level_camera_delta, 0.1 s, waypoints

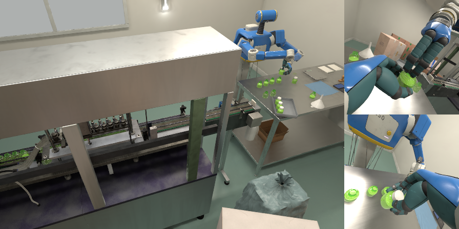R 1117 1104 2099, 2 100 2, 43 -2 90, 27, tips 15 22 124, 21 64 126, 4 64 125. L 1124 1151 2099, -85 34 -41, -43 1 90, 42, tips 17 -16 124, 21 -73 125, 4 -73 125. Base. Camera 2236, 0 63 77, 100 0 0

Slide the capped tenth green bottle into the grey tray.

R500501499500501500485t501517496i499488496m501495498 L500500500500500500485t502468492i499524493m500507498 B500500500
